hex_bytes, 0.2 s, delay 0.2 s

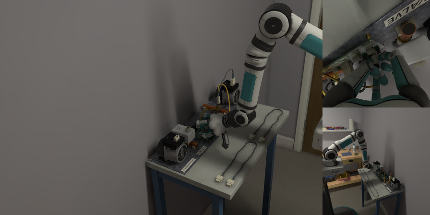R 104 962 1361, -65 57 51, -51 -82 27, 32, tips 0 28 100, 13 1 143, 11 15 126, -15 21 147, -14 -4 145. Base. Camera 1010, -5 52 85, 100 9 0

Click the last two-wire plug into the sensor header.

7FB82D7FB800800800CCB800800800800800800800800800800800800800800800800800800
